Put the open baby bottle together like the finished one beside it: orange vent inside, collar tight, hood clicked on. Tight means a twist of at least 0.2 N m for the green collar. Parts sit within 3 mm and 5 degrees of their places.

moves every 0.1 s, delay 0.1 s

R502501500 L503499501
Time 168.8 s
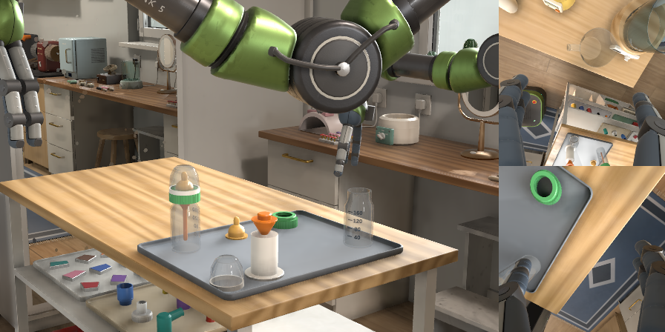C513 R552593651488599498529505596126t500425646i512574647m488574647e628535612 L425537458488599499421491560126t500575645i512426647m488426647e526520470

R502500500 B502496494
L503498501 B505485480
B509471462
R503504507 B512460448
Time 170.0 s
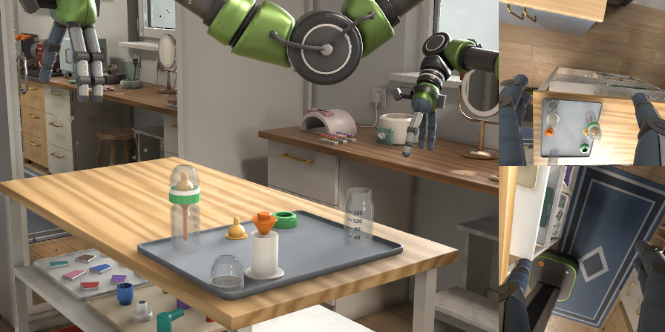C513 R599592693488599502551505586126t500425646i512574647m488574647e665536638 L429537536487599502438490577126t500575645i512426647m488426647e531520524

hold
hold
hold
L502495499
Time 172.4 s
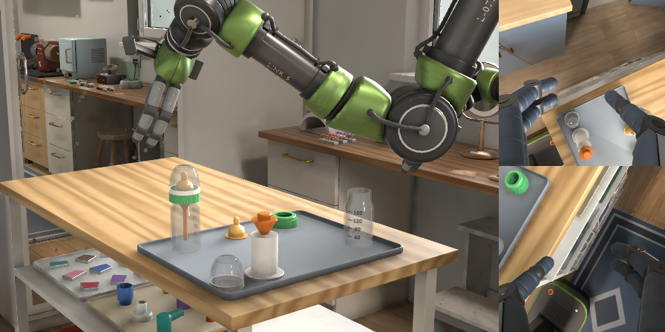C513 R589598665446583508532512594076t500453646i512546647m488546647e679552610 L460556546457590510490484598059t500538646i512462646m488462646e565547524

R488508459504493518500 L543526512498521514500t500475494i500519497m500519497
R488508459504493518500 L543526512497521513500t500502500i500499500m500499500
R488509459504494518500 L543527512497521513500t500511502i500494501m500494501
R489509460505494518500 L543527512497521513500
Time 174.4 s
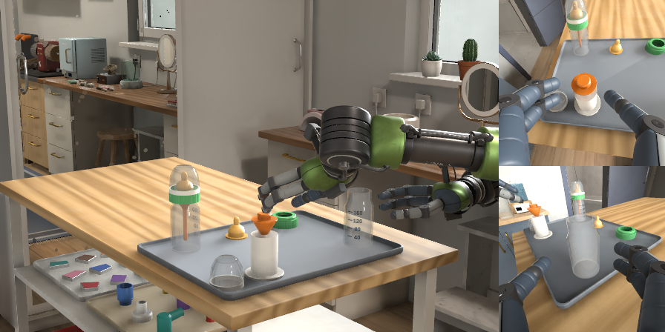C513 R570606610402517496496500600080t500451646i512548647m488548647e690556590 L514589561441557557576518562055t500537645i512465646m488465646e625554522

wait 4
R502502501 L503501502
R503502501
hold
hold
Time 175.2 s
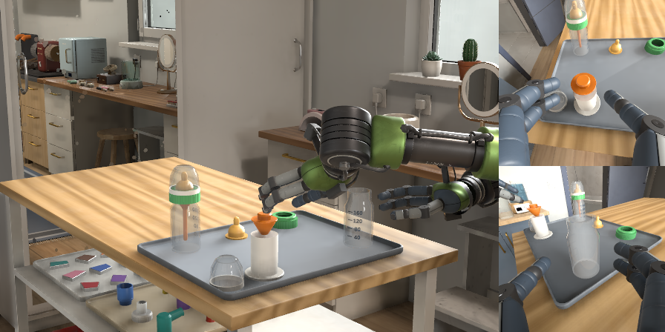C513 R570606611402517496496500600080t500451646i512548647m488548647e690556590 L514589562441557557576518562055t500537645i512465646m488465646e625554522

hold
hold
R497504501 L498506505
R491506501 L494511509
R483510501 L488519515
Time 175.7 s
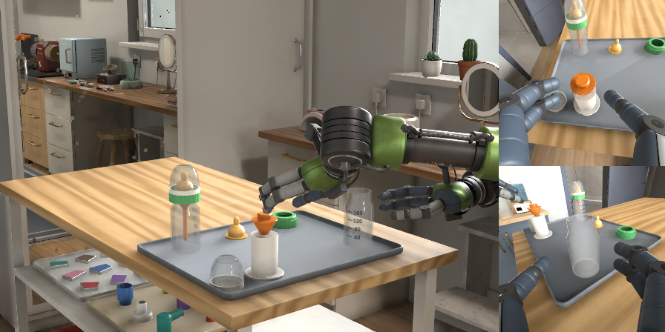C513 R570607611402517496496500600080t500451646i512548647m488548647e689556591 L514590562440557556576518562055t500537645i512465646m488465646e625554522

R477513501 L485524519
R473515501 L484524520
R472515501 L487521517t500496500i500504500m500504500
R476514500 L492514512t500488500i500511500m500511500
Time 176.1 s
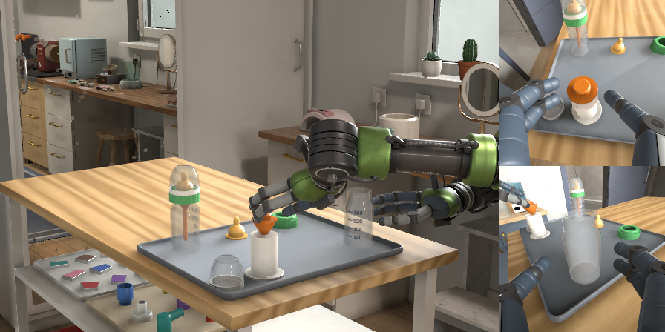C513 R563610611402517496496500600080t500451646i512548647m488548647e681555596 L509596567441557557576518562055t500537645i512465646m488465646e619555521

R481511500t500504500i500497500m500497500 L497509507t500496500i500502500m500502500
R488507500t500512500i500489500m500489500 Lt500498500i500502500m500502500
R494504500t500512500i500489500m500489500 L501501502t500498500i500501500m500501500
R498503501t500512500i500489500m500489500 L501496501499501500500t500493498i500505499m500505499
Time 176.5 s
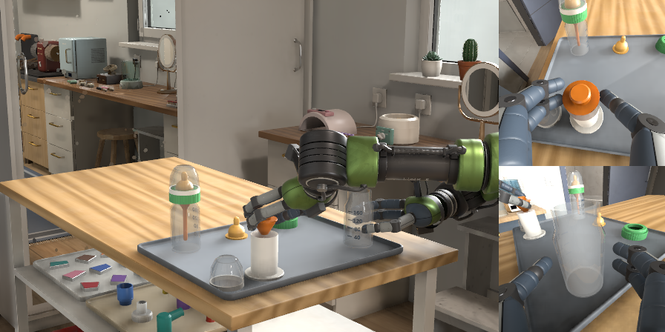C513 R556614611402517496496500600067t500458646i512542647m488542647e674553599 L507599569441557557576518562044t500531646i512470646m488470646e617555521

Rt500501500i500499500m500499500 L501491501499502500500t500497500i500503500m500503500
R501501501t500504499i500497499m500497499 L501481501500504500500t500498500
Rt500508498i500494499m500494499 L502471501500506500500t500495499i500504499m500504499
Rt500512498i500491499m500491499 L502460500500509500500i500504499
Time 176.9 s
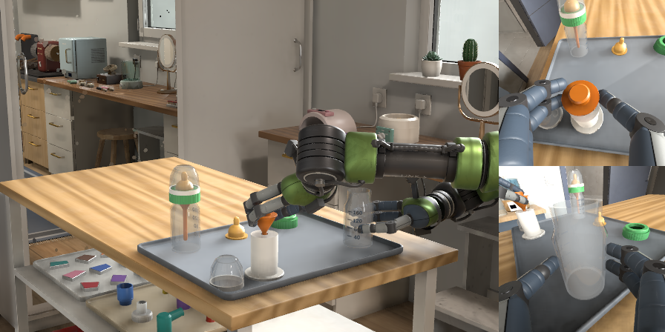C513 R556614611402517496496500600055t500464645i512537647m488536647e673553600 L507596569442557558578518560036t500526645i512473646m488473646e616555521

Ri500491499 L502453500500510500500t500496499
Rt500511499i500490499m500490499 L503450502500511500500
Rt500510498 L506451505500511500500m500504500
L514460512500512500500t500497499i500502500
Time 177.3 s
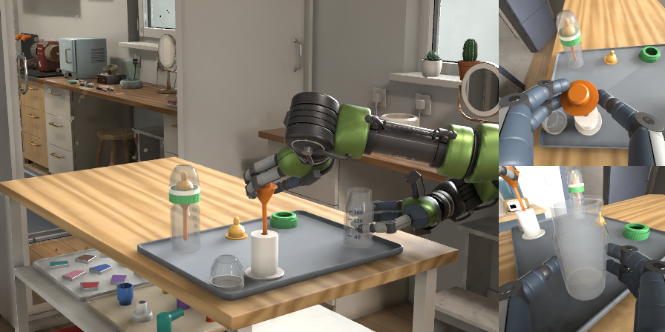C513 R556614611402517496496500600053t500466645i512536647m488536647e673553600 L507581570448557564584518551031t500524644i512477645m488474646e611556522

Rt500511498 L523469520500512500500t500496499m500505499
L535482530500512500500t500495499i500502500m500506499
L544491537500511500500i500502500
L551498543500511500500m500507499
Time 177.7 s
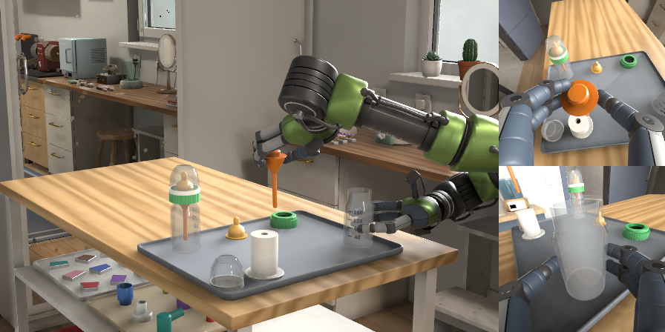C513 R556614611402517496496500600053t500466645i512536647m488535647e673553599 L514571576457557570590518540029t500523644i512478645m488474646e612556521

L553501546500511500500
L554503547500512500500t500496500m500506499
L554503547500512500500t500497500i500501500m500505499
L554503547500512500500t500498500i500499500m500504499
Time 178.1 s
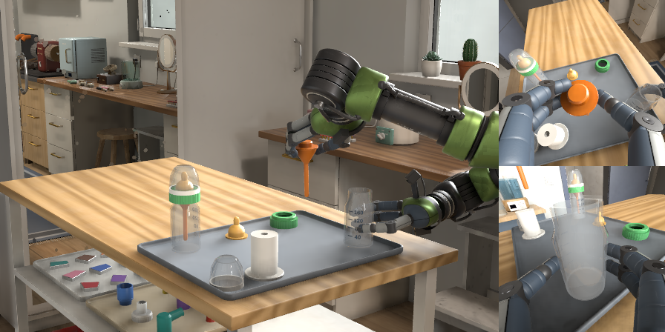C513 R556614611402517496496500600053t500466645i512536647m488535647e673553599 L530571590465558574594519530029t500523645i512479646m488474647e618555517

L554503546500512500500m500503499
L551503543500511500500t500499500i500498501
L546503539500510500500m500503500
L536502531500508500500t500501500m500502500
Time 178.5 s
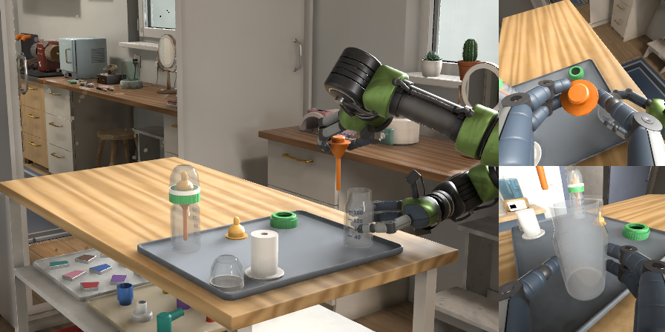C513 R556614611402517496496500600053t500466645i512536647m488535647e673553600 L546572603474558578597519518031t500524645i512477646m488474646e618555513

L526502522i500499500
L516501513
Lt500499500
L505501503500501500500
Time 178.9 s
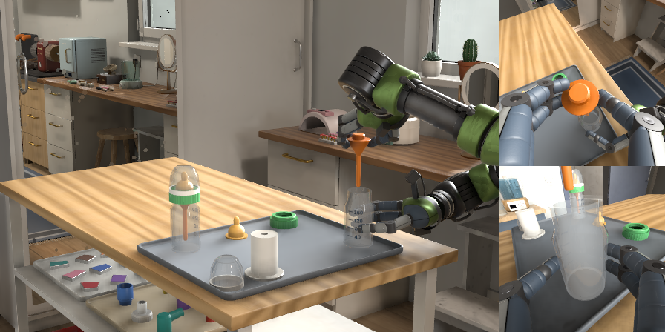C513 R556614611402517496496500600053t500466645i512536647m488535647e673553600 L554572610479558579597519513033t500525645i512476646m488474647e617555511

hold
hold
hold
L502506501
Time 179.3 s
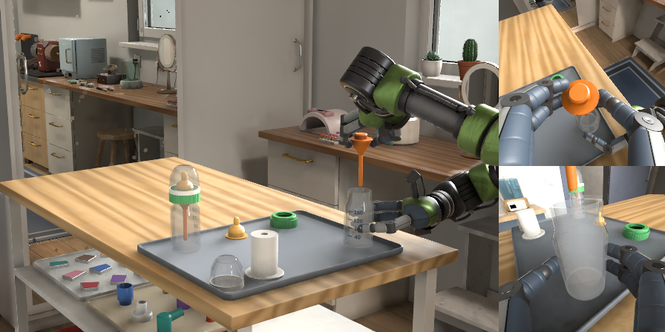C513 R556614611402517496496500600053t500466645i512536647m488535647e673553600 L555572610479557579597519512033t500525646i512476646m488474647e617555511

L502512502
L502523502
L502534502
L502544501
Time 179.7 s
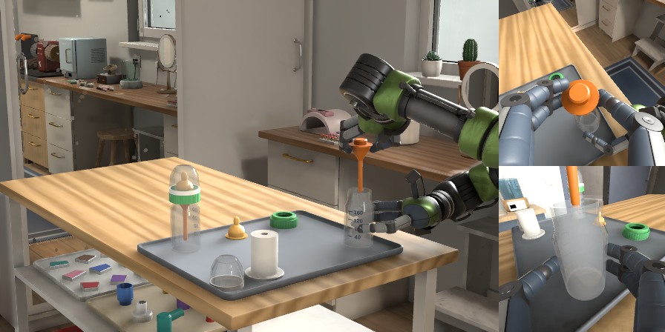C513 R556614611402517496496500600053t500466645i512536647m488535647e673553599 L554577611479557579598519512033t500525646i512476646m488474647e618555511

L503548501
L503543501
L502533501m500501500
L502520501t500499500
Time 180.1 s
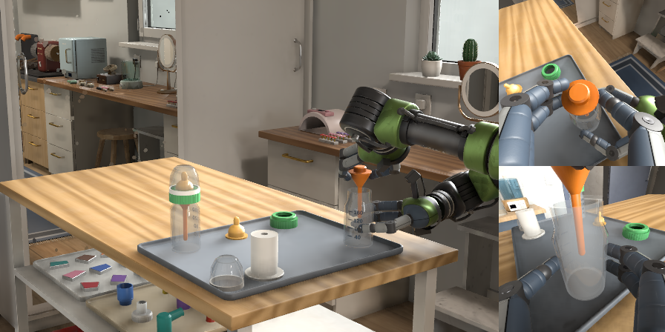C513 R556614611402517496496500600053t500466645i512536647m488535647e673553599 L555591611479557579598519512033t500525646i512476646m488474647e618554510

L502511501t500501500i500499500m500499500
L502506501t500503500i500497500m500498500
L502504501t500501500i500499500m500499500
L502504501t500501500i500499500m500499500
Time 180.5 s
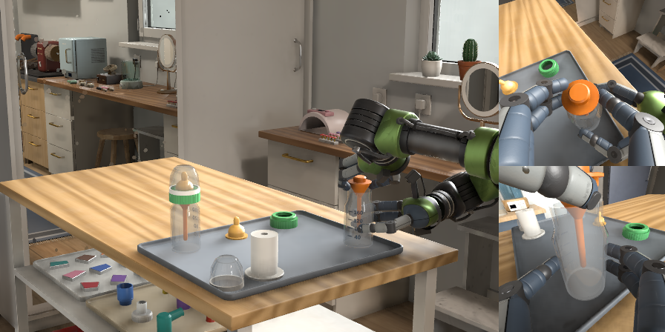C513 R556614611402517496496500600053t500466645i512536647m488535647e673553599 L555593611479557579598519512036t500527646i512474646m488473647e618554510

Lt500506500i500494500m500494500
Lt500512500i500490500m500491500
Lt500512500
Lt500506500
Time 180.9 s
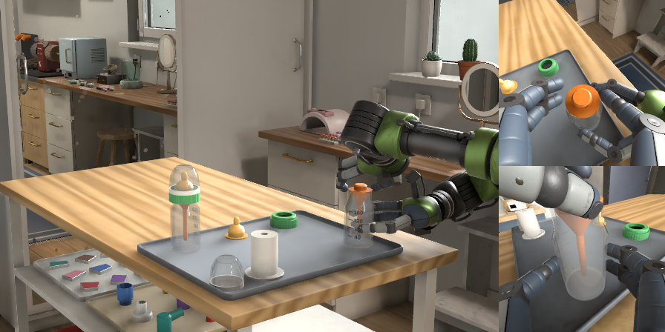C513 R556614611402517496496500600053t500466645i512536647m488535647e673553600 L555594611479557579598519512053t500537646i512467646m488466647e618554510

Lt500501500m500499500
Lt500498500
hold
Rt500514498i500488498m500488498
Rt500524493i500480495m500480495 L502497501
Rt500531489i500474493m500474493 L501491501
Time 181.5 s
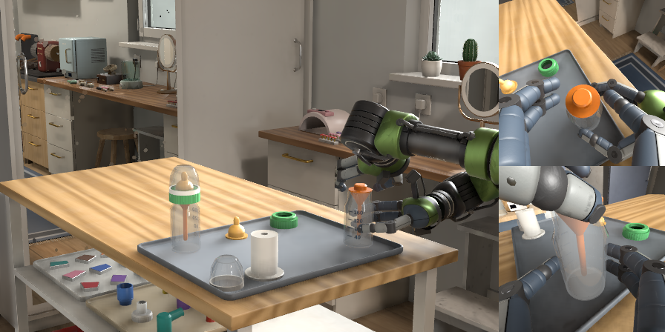C513 R556614611402517496496500600052t500467645i512535647m488535647e673553600 L555594611479557579598519512055t500537646i512465646m488465647e618554510

Rt500531489i500473493m500474493 L498482501500499500500
Rt500531489m500473493 L493476502t500496500i500504500m500505500
Ri500472493 L481477504500497500500t500495499i500503500m500504499
L468482505499495500500t500485497i500511499m500511498
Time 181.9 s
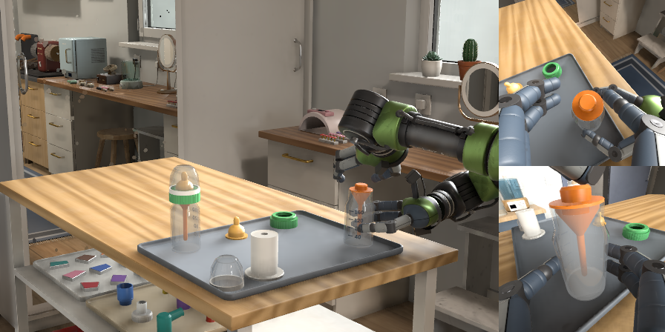C513 R556614611402517496496500600051t500467645i512535646m488535646e673553599 L552587611478557579597519513049t500534646i512467646m488468647e617555512

L453493507499492500500t500496500i500503500m500503500
L442501508499490501500t500487497i500511498m500511498
L435508509499489501500t500505502i500498501m500497501
L432511508499489501500t500506501
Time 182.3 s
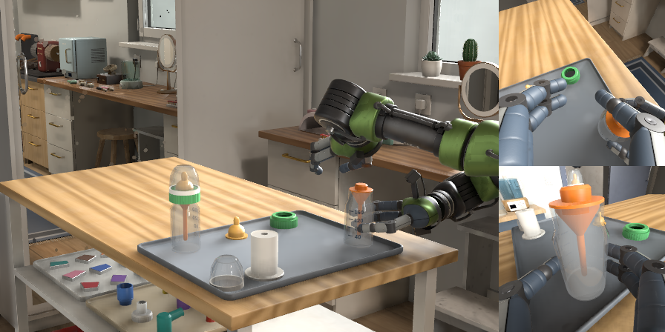C513 R556614611402517496496500600051t500467645i512535646m488535646e673553599 L535586613471558576596519522031t500523644i512475646m488476646e609556519

L433516508499489501500
L436522507499488501500
L442532507499488501500i500499500
L449540506499488501500
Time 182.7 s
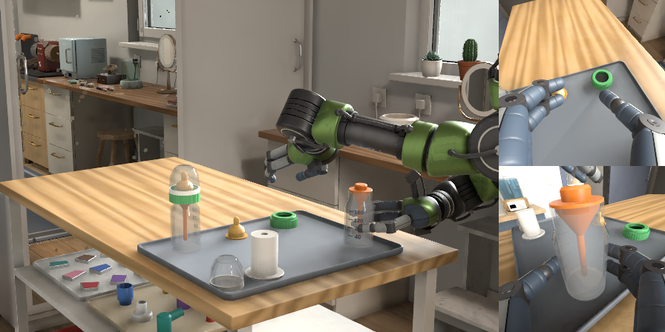C513 R556614611402517496496500600051t500467645i512535646m488535646e674553599 L514592615462558572592519533044t500531645i512470647m488470647e597556527

L457545505499489500500
L465544504499490501500
L475537503
L484527502499495501500
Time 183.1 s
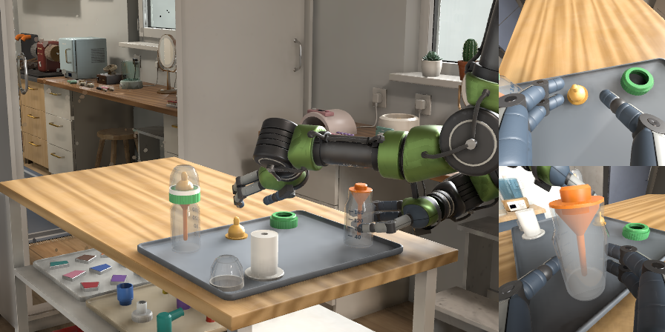C513 R556614611402517496496500600051t500467645i512535647m488535646e674553599 L501606617454558567588520543044t500531645i512470647m488470647e589554531

L492515501500497500500
L497507501500498500500
hold
hold
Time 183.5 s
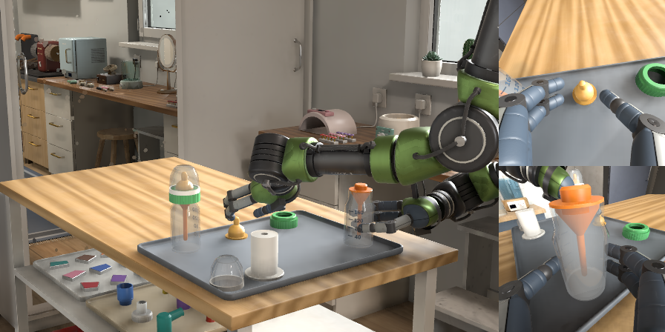C513 R556614611402517496496500600051t500467645i512535647m488535646e674553599 L498610617452558566587520545044t500531645i512470647m488470647e587554533

hold
L500505504
L498511507
L495518512
L493524515
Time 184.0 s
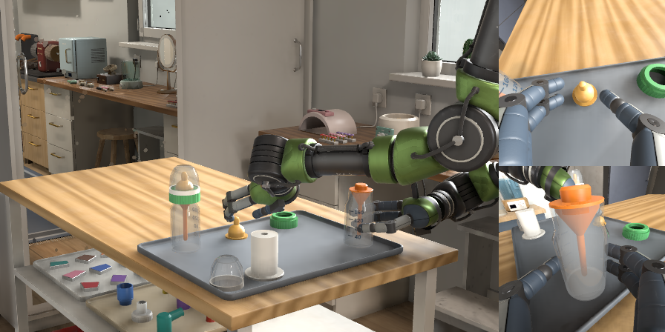C513 R556614611402517496496500600051t500467645i512535647m488535646e674553599 L498611618452558566587520545044t500531645i512470647m488470647e586553533

L493523515
L495520513t500496500i500505500m500505500
L498513509t500495500i500506500
L500507505i500506500m500505500
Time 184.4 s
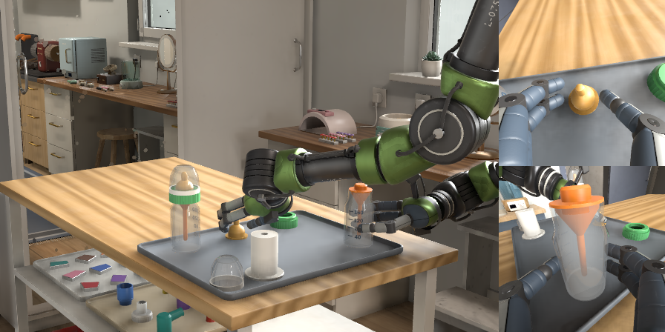C513 R556614611402517496496500600051t500467645i512535647m488535646e674553599 L495618622452558566587520545040t500529645i512472647m488472647e579551538

Lt500495500i500506500m500505500
Lt500495500m500505500
L503496500t500498500i500501500m500501500
L505491500499501500500t500497499i500503499m500503499
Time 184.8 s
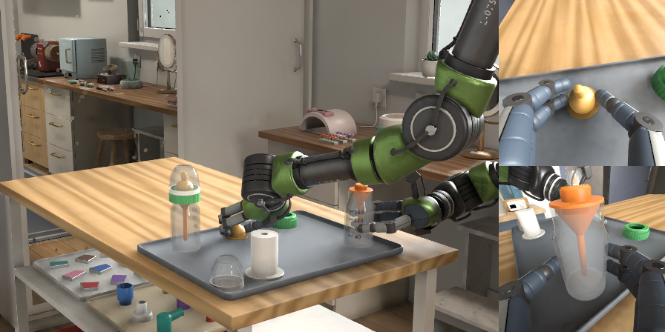C513 R556614611402517496496500600051t500467645i512535647m488535646e674553599 L495620623452558566587520545029t500524645i512478647m488477647e579551539

L512482498499503500500t500494498i500505498m500506498
L521474496499505500500t500493498i500507498m500508498
L534467493500506500500
L544463491500507500500t500493498m500509498
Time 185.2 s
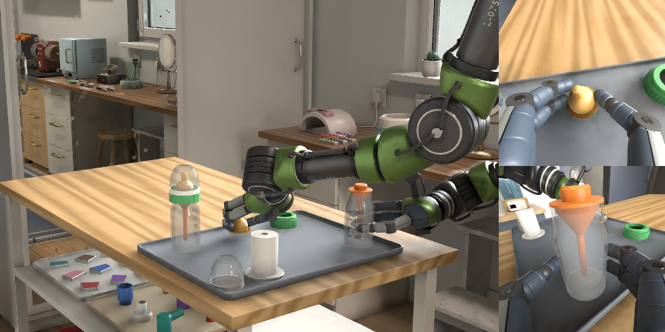C513 R556614611402517496496500600051t500467645i512535647m488535646e674553599 L498614623455559567588520542025t500522645i512484645m488477647e584553535

L553463490500508500500i500502499
L557463490500508500500i500502500
L559463490500508500500
L559463489500508500500
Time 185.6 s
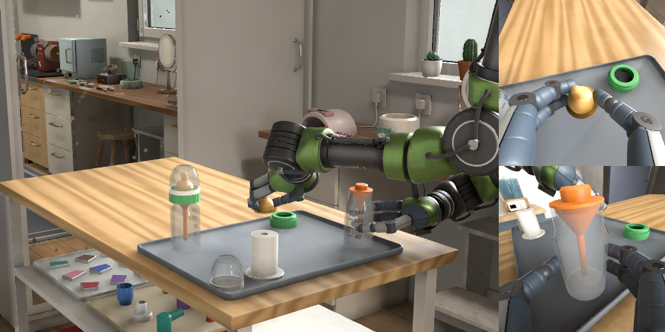C513 R556614611402517496496500600051t500467645i512535647m488535646e674553599 L514602619460559570591520535023t500522644i512486645m488477647e597556528

L559464489500508500500m500511497
L559466489500509500500
L560471489500509500500
L561478489500509500500
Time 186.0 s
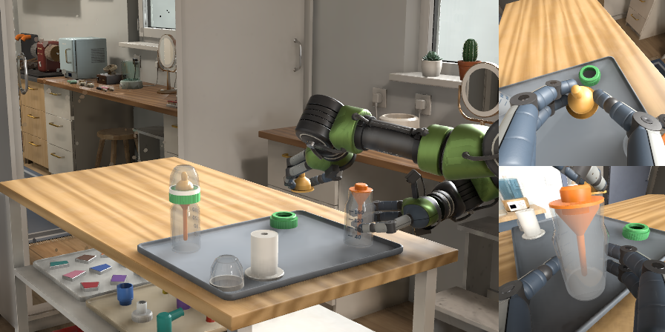C513 R556614611402517496496500600051t500467645i512535647m488535646e673553599 L530592616465559573594520528023t500522645i512486645m488477647e606556521

L559488490500508500500
L555496491500507500500
L543501493500505500500
L531503495500504500500
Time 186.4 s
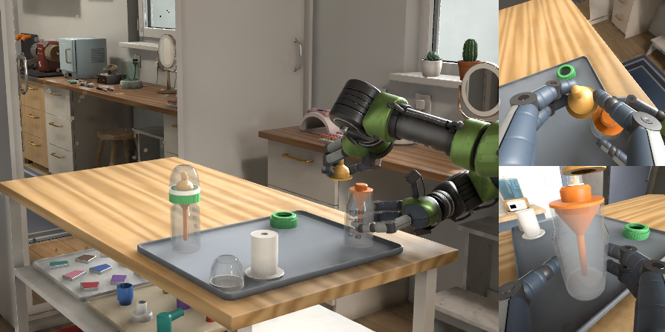C513 R556614611402517496496500600051t500467645i512535647m488535646e673553599 L548586612472559576596520520023t500522645i512486645m488477647e616555513

L519502498
hold
hold
hold
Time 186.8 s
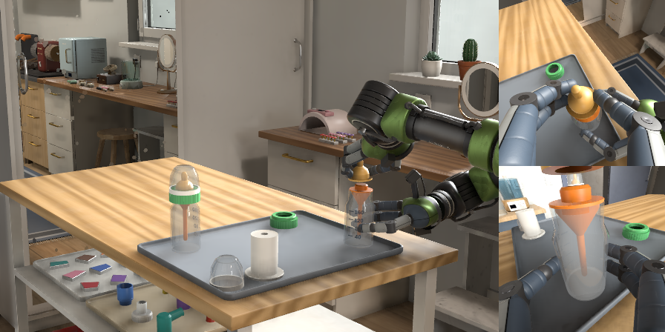C513 R556614611402517496496500600051t500467645i512535647m488535646e673553600 L555587611474558577597520517023t500522645i512486645m488477647e619554508

hold
L502503501499500502500t500494499i500502499
L503505501499500504500
L503509501499500505500
L503512501499500505500
